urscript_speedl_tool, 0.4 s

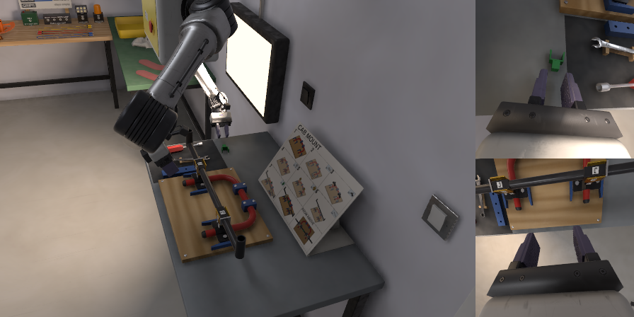R -175 727 962, 40 90 18, 41 0 -91, 59. L -14 943 1497, 19 57 -80, -97 0 -23, 27. Base. Camera 993, 3 58 81, 100 -6 0

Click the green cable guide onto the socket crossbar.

speedl(in_tool([0.000, 0.000, 0.000, 0.00, 0.00, 0.00]), a=5) # right
rq_move(94) # right
speedl(in_tool([0.002, 0.003, 0.079, -0.03, 0.00, 0.01]), a=5) # left
rq_move(183) # left
set_base([0.000, 0.000, 0.000])
